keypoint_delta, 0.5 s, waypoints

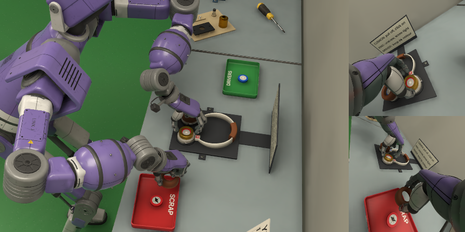R 21 1191 877, -1 100 0, 82 1 58, 48, tips 14 15 124, 24 78 125, 7 79 125, -10 43 56. L 77 1221 1092, 0 100 -1, -100 0 0, 52, tips 15 -13 125, 23 -80 125, 6 -80 126, -10 -40 66. Base. Camera 1274, 2 73 68, 100 -3 0

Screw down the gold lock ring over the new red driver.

R500500500512501509487501492t504541487i498476495m499478494r500500500 L498510499508500462494499543t500500500i500500500m500500500r500500500
